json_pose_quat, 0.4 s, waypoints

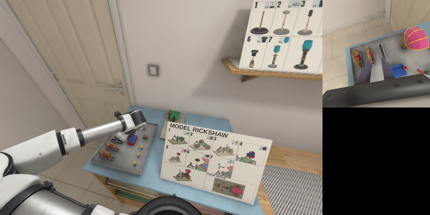R 591 305 128, 11 62 -77, 99 -17 1, 27. Base. Head 9 38. Camera 255 13 627, 78 12 -62, 16 -99 0
{"arm": {"position": [0.591, 0.305, 0.128], "rotation": [0.215, -0.719, -0.609, -0.258], "gripper": 0.027}, "base": [0.000, 0.000, 0.000], "head": [0.156, 0.663]}

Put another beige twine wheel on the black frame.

{"arm": {"position": [0.570, 0.332, 0.119], "rotation": [0.227, -0.691, -0.639, -0.249]}}
